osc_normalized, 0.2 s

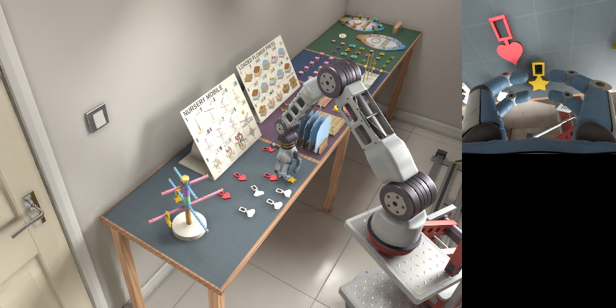R 339 -519 807, -5 13 -99, -93 -38 0, 29, tips 18 -23 130, 18 22 131, -18 22 130, -18 -22 131. Base. Camera 1164 559 2047, -34 -68 -64, -89 45 0

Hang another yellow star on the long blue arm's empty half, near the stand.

[-0.005, 0.010, -0.094, 0.000, 0.000, 0.000, 0.54, 0.000, 0.000, 0.000, 0.000, 0.000, 0.000, 0.000, 0.000, 0.000, 0.000, 0.000, 0.000, 0.000, 0.000, 0.000]
